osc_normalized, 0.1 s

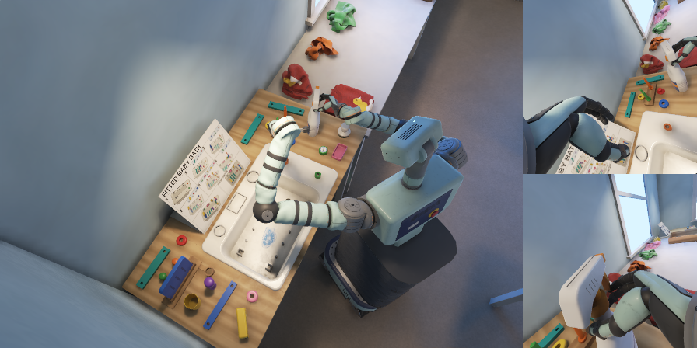R 614 -2 279, 59 65 -47, 74 -68 -1, 43, tips 12 7 105, 17 76 105, 7 51 107. L 450 303 466, -1 0 -100, -100 6 1, 47, tips 13 -12 105, 17 -71 105, 4 -73 105. Base. Camera -210 664 1597, 44 -18 -88, -51 -86 -8

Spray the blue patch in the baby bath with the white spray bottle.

[0.000, -0.002, -0.007, 0.000, 0.000, 0.000, -0.67, 0.002, -0.025, 0.003, 0.003, 0.033, -0.003, 0.001, 0.058, 0.000, 0.019, -0.120, 0.074, -0.002, 0.002, -0.018, -0.39, 0.000, 0.000, 0.000, 0.000, 0.000, 0.000, 0.000, 0.000, 0.000, 0.000, 0.000, 0.000]
